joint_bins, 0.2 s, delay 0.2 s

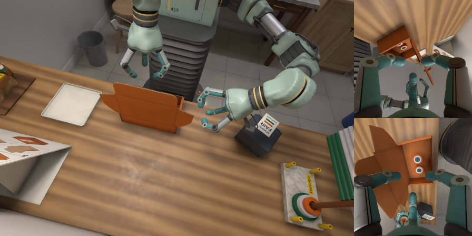R joints 118 16 -99 87 -106 107 75, 525 -42 226, 15 -1 -99, -76 64 -12, 57, tips 0 -36 138, 32 18 138, -32 18 138. L joints 83 42 -65 77 -93 94 11, 591 161 177, 7 -72 -69, 100 10 0, 38, tips 0 27 132, 23 -13 133, -24 -13 133. Torso joints 256. Base. Camera 889 95 633, -50 -1 -87, -21 97 11

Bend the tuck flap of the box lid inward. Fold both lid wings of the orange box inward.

131 121 121 99 135 131 61 101 128 128 128 128 128 128 128 128 128 128 128 128 128 128 128 128 68 128 128 128 128 128 128 128 128 128 128 128 128 128
